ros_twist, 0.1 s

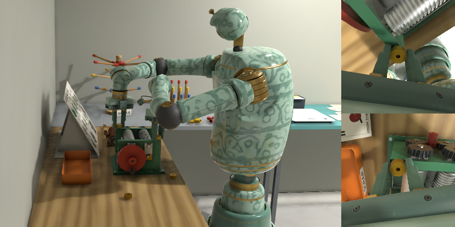R 540 -134 157, 1 0 -100, -92 -39 -1, 26. L 380 23 155, 0 0 -100, -70 -71 0, 26. Base. Camera 503 1817 708, -9 -97 -25, -100 8 5

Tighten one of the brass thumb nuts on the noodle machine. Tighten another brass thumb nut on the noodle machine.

right_twist: {linear: {x: 0.000, y: 0.000, z: 0.000}, angular: {x: 0.00, y: 0.04, z: -2.10}}
right_gripper: {position: 0.014}
left_twist: {linear: {x: 0.000, y: -0.001, z: 0.000}, angular: {x: 0.06, y: -0.01, z: -2.09}}
left_gripper: {position: 0.014}
cmd_vel: {linear: {x: 0.000, y: 0.000}, angular: {z: 0.00}}
